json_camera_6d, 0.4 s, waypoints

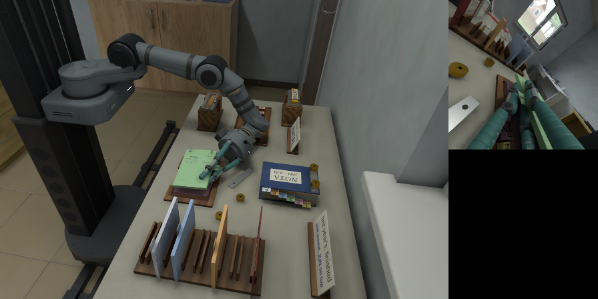R -60 87 870, -58 58 -57, -7 -74 -67, 14. Base. Camera 655, 2 -78 -62
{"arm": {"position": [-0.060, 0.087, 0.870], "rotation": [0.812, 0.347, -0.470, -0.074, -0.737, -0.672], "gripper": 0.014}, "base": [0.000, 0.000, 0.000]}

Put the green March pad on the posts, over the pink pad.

{"arm": {"position": [-0.060, 0.091, 0.874], "rotation": [0.813, 0.342, -0.472, -0.097, -0.719, -0.688], "gripper": 0.000}, "base": [0.000, 0.000, 0.000]}
